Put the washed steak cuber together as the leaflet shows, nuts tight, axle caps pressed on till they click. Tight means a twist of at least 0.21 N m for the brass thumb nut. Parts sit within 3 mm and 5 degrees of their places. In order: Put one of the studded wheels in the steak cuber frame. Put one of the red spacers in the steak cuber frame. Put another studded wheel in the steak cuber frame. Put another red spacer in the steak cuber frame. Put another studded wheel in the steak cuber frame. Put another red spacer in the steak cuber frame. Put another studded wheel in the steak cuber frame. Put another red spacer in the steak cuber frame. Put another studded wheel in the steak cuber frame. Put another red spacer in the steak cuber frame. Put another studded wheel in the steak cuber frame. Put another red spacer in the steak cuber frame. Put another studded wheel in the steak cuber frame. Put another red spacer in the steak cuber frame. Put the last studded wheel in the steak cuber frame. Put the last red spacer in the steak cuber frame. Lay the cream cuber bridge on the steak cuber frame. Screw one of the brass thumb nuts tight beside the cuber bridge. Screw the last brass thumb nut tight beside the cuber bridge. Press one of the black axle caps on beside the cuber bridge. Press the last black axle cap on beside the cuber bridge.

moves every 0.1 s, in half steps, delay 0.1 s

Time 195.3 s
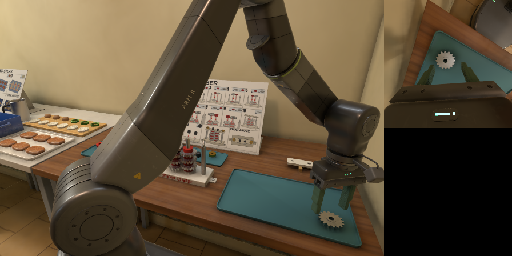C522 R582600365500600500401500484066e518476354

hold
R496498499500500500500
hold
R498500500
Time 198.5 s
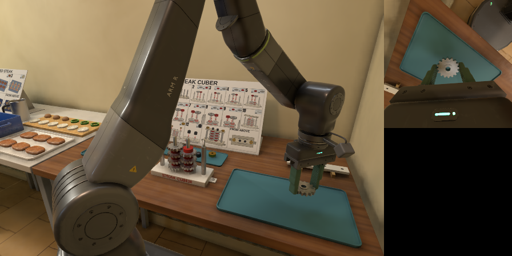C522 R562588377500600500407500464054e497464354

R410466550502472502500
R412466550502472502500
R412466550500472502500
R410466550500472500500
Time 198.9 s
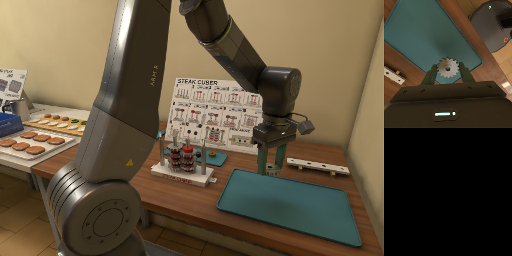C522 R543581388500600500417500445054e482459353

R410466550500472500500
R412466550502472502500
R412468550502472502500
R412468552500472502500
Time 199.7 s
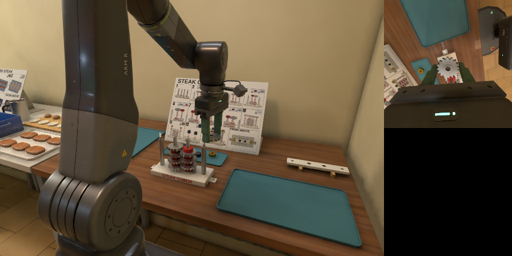C522 R505567410501600500448500415054e463454347

R428506543500476502500
R451516528502482502500
R475518516502490500500
R491512507500496500500
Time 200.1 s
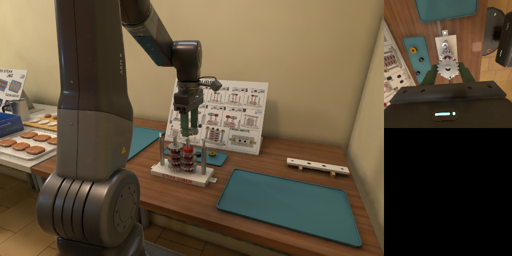C522 R491569418500600500461500408054e461455351

hold
hold
R500500498
R500502498
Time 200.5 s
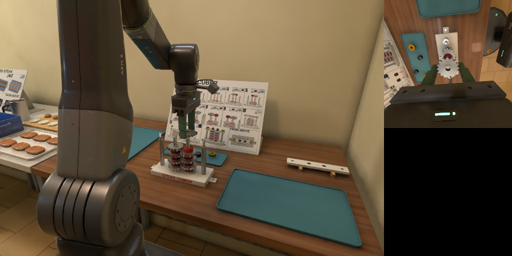C522 R491570419500600500462500407054e461455352

R502510498502498500500
R503522496
R503532496
R500534498
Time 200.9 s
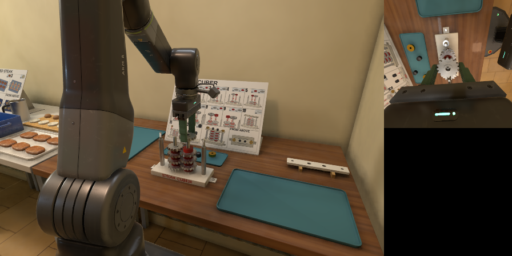C522 R491575418500600500463500407054e462456354

R500534500
R500530500500500500510
R500518498500500500509
hold
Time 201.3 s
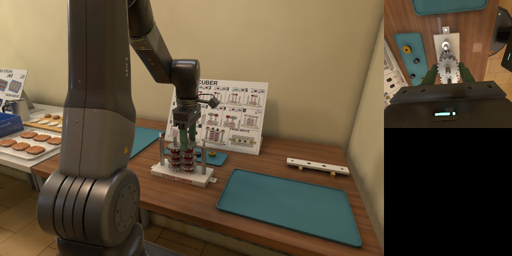C522 R491581419500600500463500407054e463457359

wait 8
R500500498
hold
hold
hold
R500482498
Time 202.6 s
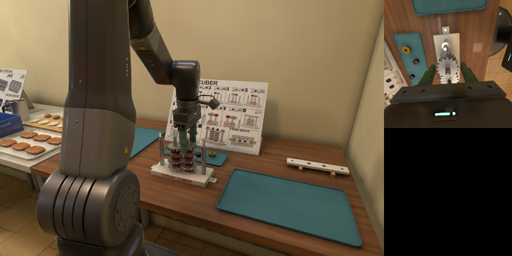C522 R491581418500600500463500407063e463457359

R498460500
R485438508
R467432517
R440454530
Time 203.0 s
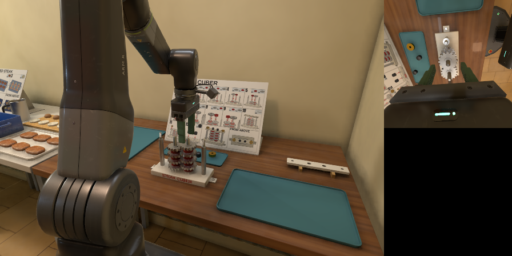C522 R488570420500600500463501407063e460455352

R418482543
R409498550
R408502551500500502483
R409508550
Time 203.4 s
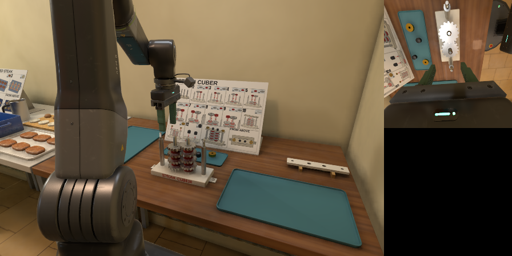C522 R469567431500600500463500407063e455456356

R409516550
R409522548
R411528546
R413532546
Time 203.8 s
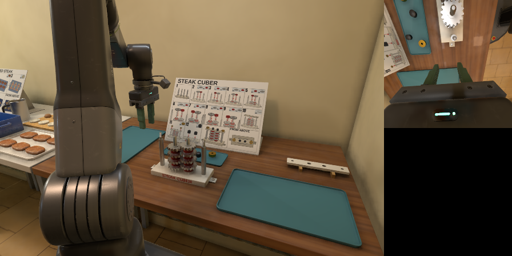C522 R449572441500600500463500407046e448460366

R415536547
R415536547
R413534546
R413534546
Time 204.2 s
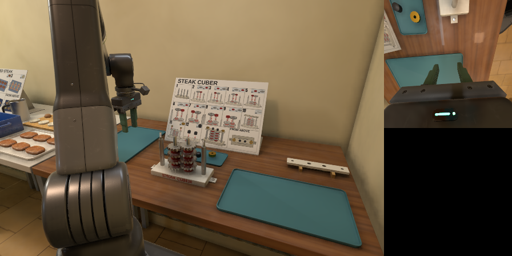C522 R430580452500600500463500407046e438467377

R415534547
R415534545
R415534545
R415534545
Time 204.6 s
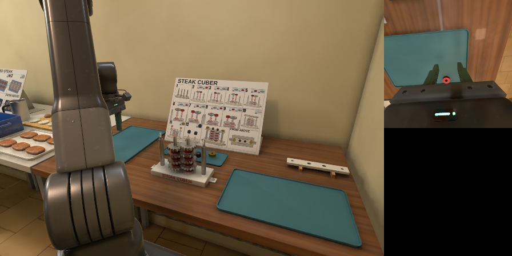C522 R411588463500600500463500407046e428476388

R418536543
R427542538
R440546532
R462538520
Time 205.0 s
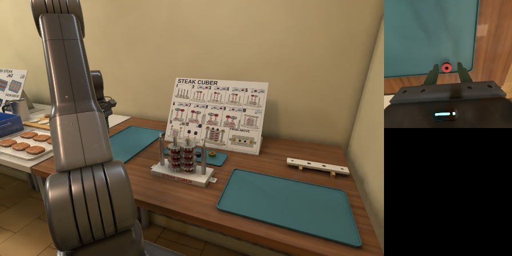C522 R395597472500600500463500407046e417488397

R480524509
R493510503
hold
hold
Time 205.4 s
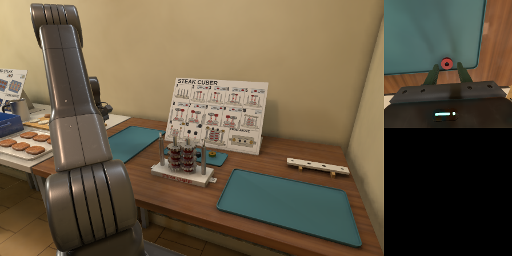C522 R392601473500600500463500407046e415491399

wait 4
R501496496
hold
hold
hold
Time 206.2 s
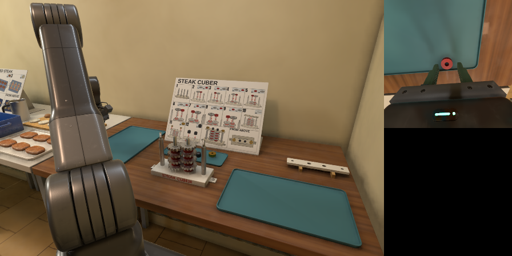C522 R392600473500600500463500407046e415491398

R502512500
R502524502
R500526500
R500520498
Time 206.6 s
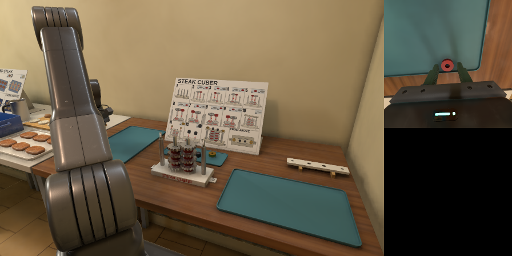C522 R392605473500600500463500407046e415493400

R501512496
hold
hold
R502498498500500498474
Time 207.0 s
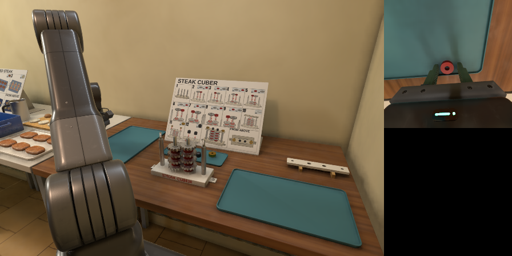C522 R392607473500600500463500407046e414494400

hold
R500498498
hold
hold
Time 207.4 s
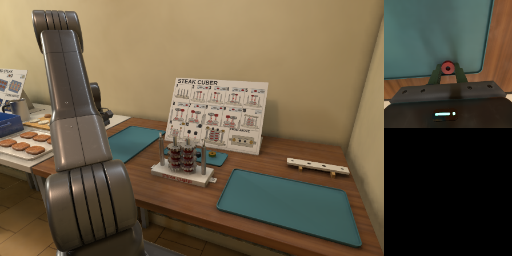C522 R393607473501600500463500407032e414494400

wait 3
R500478498
R507454495
R527434482
R552428470
R574438458
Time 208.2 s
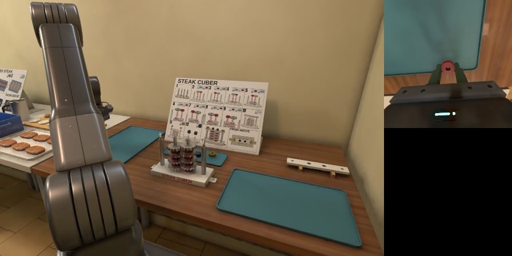C522 R396596471500600500463500407032e419485395

R588454448
R592462445
R592462445
R592462447
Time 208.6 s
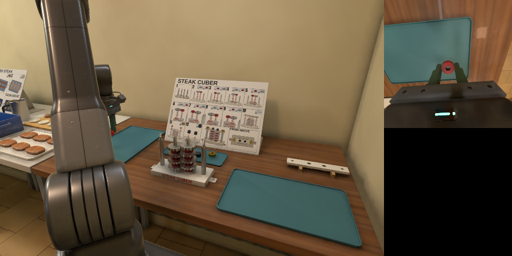C522 R415586460500600500463500407032e431473384

R592462447
R592462445
R592462445
R592462447
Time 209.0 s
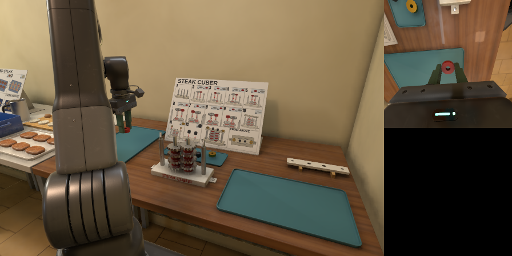C522 R435578449500600500463500407032e442464373

R592462447
R592462445
R592464445
R594468445
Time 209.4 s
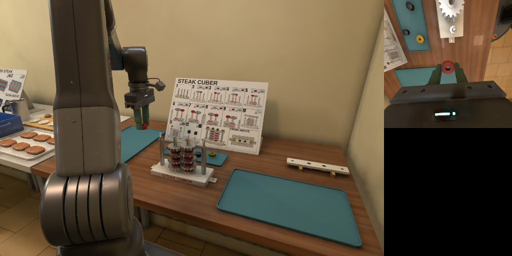C522 R455570437500600500463500407032e451458360

R594474447
R590488450
R581502455
R556514467
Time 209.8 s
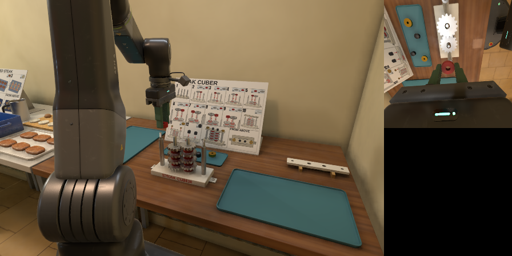C522 R475566426500600500463500407032e457455351

R531520483
R511514494
R502504498
hold
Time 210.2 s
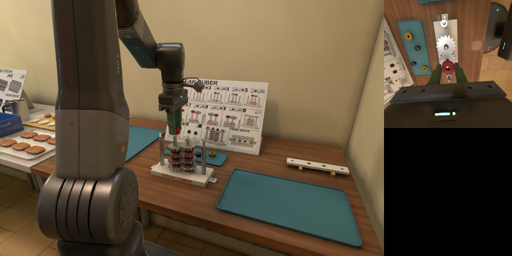C522 R481570422500600500463500407032e458455352

hold
hold
R500500500
R500500502
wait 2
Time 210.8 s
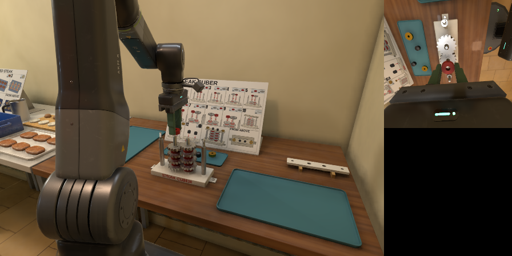C522 R481570423501600500463500407032e458455352

R500500498
hold
R500502498
R498510498
R498520498500502502500
R500530498
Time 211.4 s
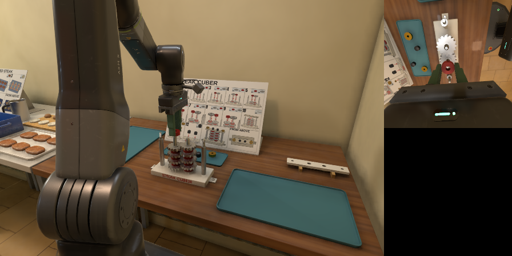C522 R480572423500600500463500407032e458456354

R500536498
R500538498
R500530498500500498514
R500518498
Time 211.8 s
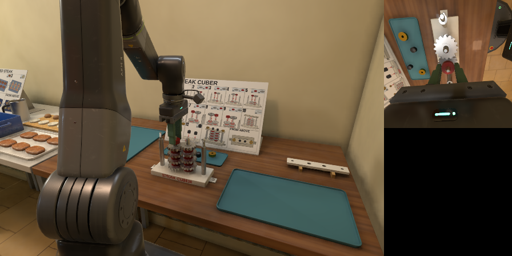C522 R480580423500600500462500407032e459457359

hold
hold
hold
hold
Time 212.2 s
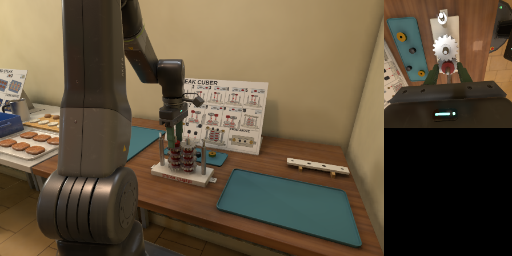C522 R480581423500600500462500407046e459457360

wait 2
R500480498
R504458499
R522440500
R547436500
R577458503
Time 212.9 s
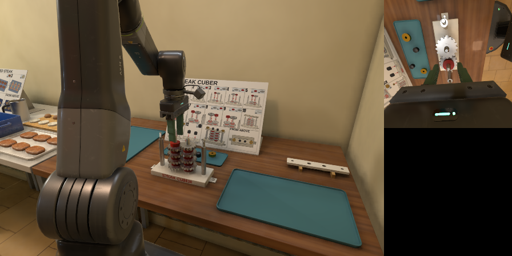C522 R484571423500600500462500407046e460455353

R597486504
R607500506500498500500
R608504506500498500504
R608508506
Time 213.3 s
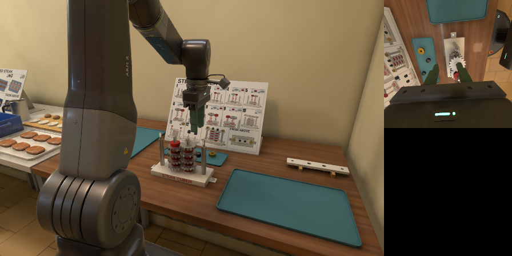C522 R505567424499600500463500407046e468458358

R607514504
R605522503
R603528505
R603532505
